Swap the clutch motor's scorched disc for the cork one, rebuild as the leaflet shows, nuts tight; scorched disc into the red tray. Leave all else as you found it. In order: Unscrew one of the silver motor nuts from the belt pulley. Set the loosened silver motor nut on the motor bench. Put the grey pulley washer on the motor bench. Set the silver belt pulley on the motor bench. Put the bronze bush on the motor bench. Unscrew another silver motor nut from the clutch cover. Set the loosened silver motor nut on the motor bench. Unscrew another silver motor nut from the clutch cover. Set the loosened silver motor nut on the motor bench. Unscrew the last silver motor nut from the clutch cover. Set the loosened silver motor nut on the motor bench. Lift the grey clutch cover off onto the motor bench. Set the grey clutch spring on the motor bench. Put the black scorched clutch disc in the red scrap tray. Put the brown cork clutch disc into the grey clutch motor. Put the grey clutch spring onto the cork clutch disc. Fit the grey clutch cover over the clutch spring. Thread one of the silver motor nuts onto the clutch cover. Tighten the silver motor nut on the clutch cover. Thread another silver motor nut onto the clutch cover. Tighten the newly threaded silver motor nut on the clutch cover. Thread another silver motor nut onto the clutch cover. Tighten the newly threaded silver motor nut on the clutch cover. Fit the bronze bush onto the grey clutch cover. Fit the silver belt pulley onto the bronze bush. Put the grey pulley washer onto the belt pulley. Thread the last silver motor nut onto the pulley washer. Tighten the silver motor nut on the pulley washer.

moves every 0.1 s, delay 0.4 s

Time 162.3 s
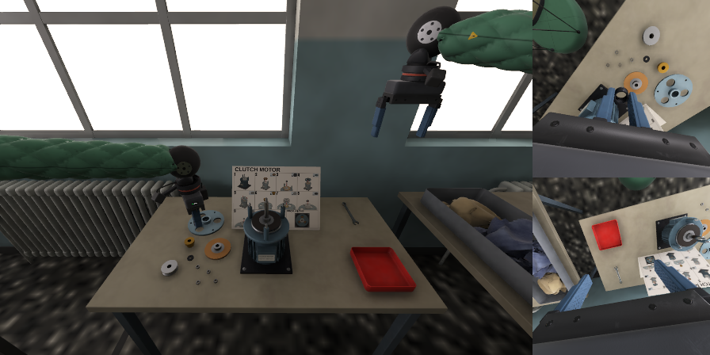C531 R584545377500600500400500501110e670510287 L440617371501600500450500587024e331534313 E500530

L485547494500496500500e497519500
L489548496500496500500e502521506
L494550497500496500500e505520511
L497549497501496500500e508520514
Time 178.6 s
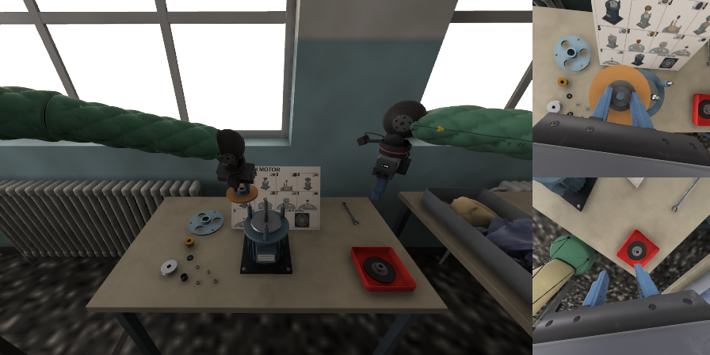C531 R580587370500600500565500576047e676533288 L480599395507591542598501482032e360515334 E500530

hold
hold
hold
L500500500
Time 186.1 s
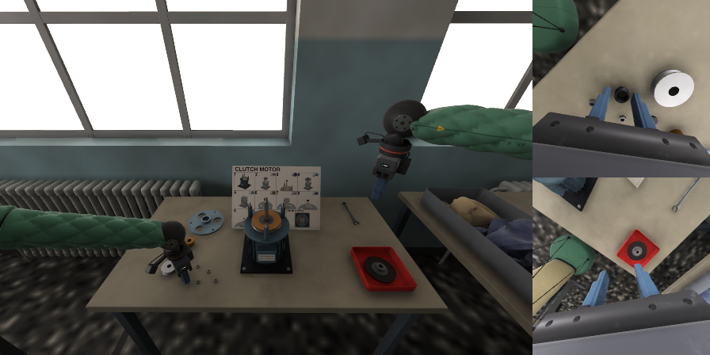C531 R580587370500600500565500576047e677533289 L422675364500600500437500578027e326560309 E500530

L499469499501501500500e498487496
L500457498500502500500e497481495
L501449499500503500500e496481493
L504446501500504500500e497480495
L507448502499504500500e501481500
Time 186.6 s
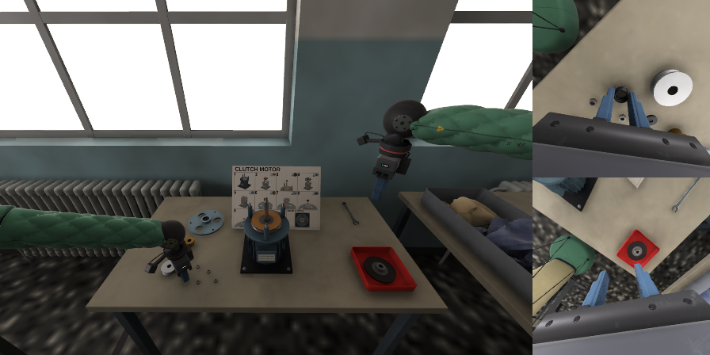C531 R580587370500600500565500576047e677533288 L422673364500600500437500578024e325559308 E500530

L512448504499504500500e507480507
L516451506500504501500e509481511
L521453507500504501500e512481516
L526455509500504500500e517480521
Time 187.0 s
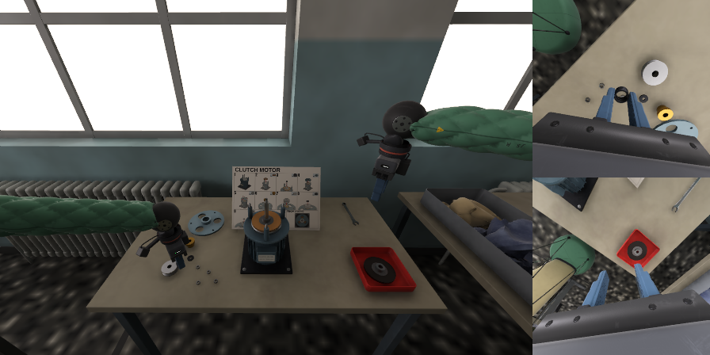C531 R580587370500600500565500576047e677533289 L423653365501600501440500580024e322552303 E500530

L531459511500504500500e521480526
L535461512500505500500e526481530
L538467513500505500500e529482532
L541471515500504500500e534484535
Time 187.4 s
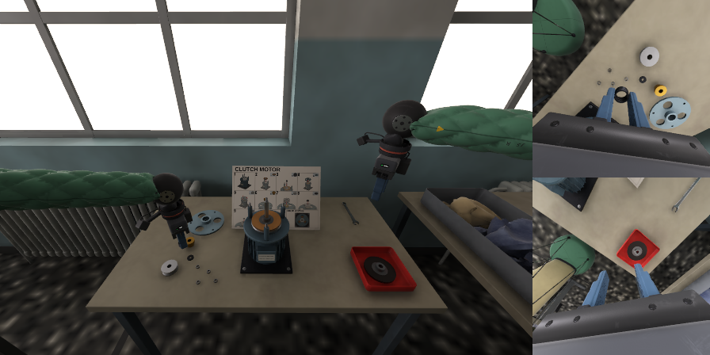C531 R580587370500600500565500576047e677533289 L429633367500600500445500583024e325542306 E500530

L543474516500504500500e538484536
L544478516500504499500e540487535
L546481517500504499500e541490535
L545485517500504500500e543493534
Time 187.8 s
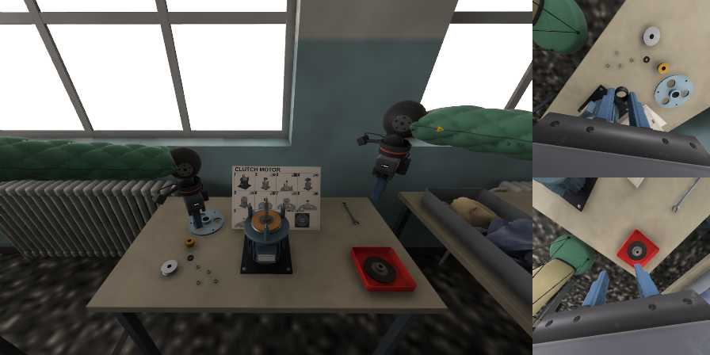C531 R580587370500600500565500576047e676533289 L445615373500600500452500588024e335533317 E500530

L547487517501505500500e545495533
L546488517501504499500e544497530
L546489517500504499500e546498529
L546491517500504499500e548500528
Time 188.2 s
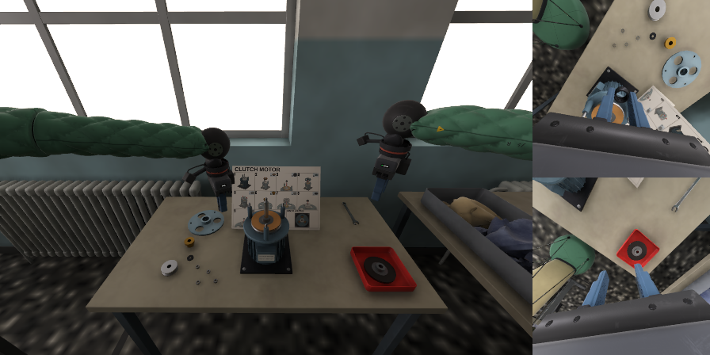C531 R580587370500600500565500576047e676533288 L465605380500600499457500590024e351526330 E500530

L536500513501504500500e538505522
L525506509501503500500e529508517
L511505504
hold
